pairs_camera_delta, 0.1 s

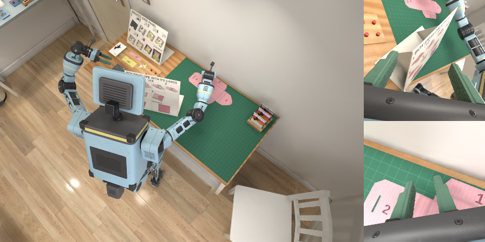R 217 -381 1806, 12 -28 95, 99 10 -10, 30. L -494 -412 1544, 87 30 40, 16 58 -80, 80. Base. Camera 2399, -6 -40 -91

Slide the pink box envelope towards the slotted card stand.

R: position x=+1 y=-5 z=+20 rotation rx=+0.3 ry=+0.7 rz=+0.1 | L: position x=+0 y=+0 z=+0 rotation rx=+0.0 ry=+0.0 rz=+0.0 | base forward=+0 left=+0 turn_left=+0.0
